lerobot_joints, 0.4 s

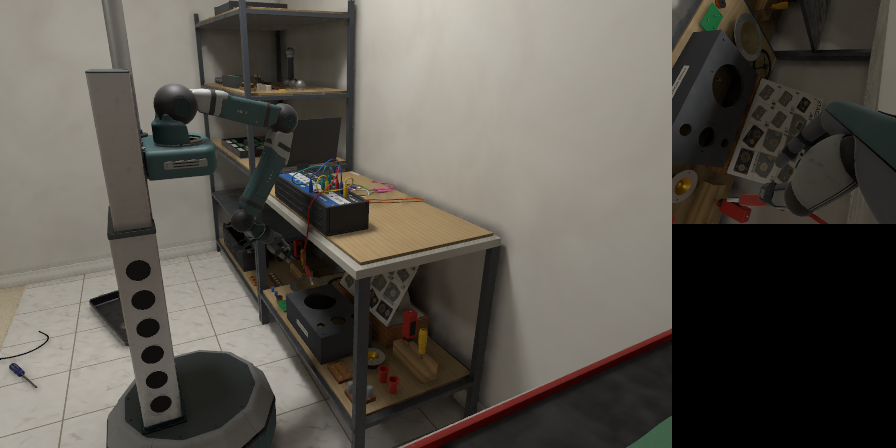R joints -11 94 119 -83 -62, 390 40 667, 52 -44 -73, 56 82 -10, 12, tips 15 28 124, 15 65 126, 6 44 74. Torso joints 736. Base. Camera -73 -1338 1339, 40 85 -35, 91 -42 0
{"j1.pos": -10.7, "j2.pos": 94.1, "j3.pos": 119.2, "j4.pos": -83.4, "j5.pos": -62.1, "grip.pos": 12, "thumb_x.pos": 15.2, "thumb_y.pos": 27.8, "thumb_z.pos": 124.5, "index_x.pos": 15.4, "index_y.pos": 65.3, "index_z.pos": 125.8, "middle_x.pos": 6.3, "middle_y.pos": 43.6, "middle_z.pos": 74.4, "t1.pos": 735.9, "forward.pos": 0.0, "left.pos": 0.0, "turn_left.pos": 0.0}

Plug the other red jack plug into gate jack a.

{"j1.pos": -8.4, "j2.pos": 100.7, "j3.pos": 112.3, "j4.pos": -89.4, "j5.pos": -69.6, "grip.pos": 12, "thumb_x.pos": 15.3, "thumb_y.pos": 27.8, "thumb_z.pos": 124.4, "index_x.pos": 15.3, "index_y.pos": 65.6, "index_z.pos": 125.8, "middle_x.pos": 6.1, "middle_y.pos": 43.5, "middle_z.pos": 75.0, "t1.pos": 735.7, "forward.pos": 0.0, "left.pos": 0.0, "turn_left.pos": 0.0}
